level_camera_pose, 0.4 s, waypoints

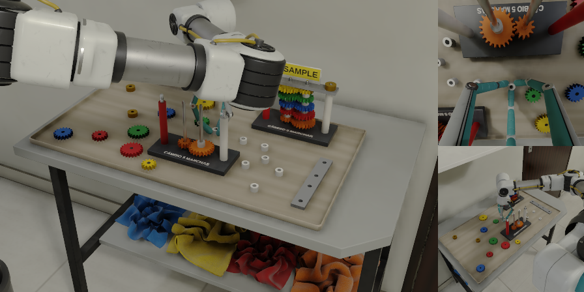R -6 721 1161, 0 100 0, -53 0 85, 13, tips 0 -12 199, 12 7 199, -12 7 199. Base. Camera 739, 0 55 83, 100 0 0
R499680540500600500447500585013t500500500i500500500m500500500 B500500500

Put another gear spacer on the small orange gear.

R498668540500600499446500584001t500510497i487493495m513492495
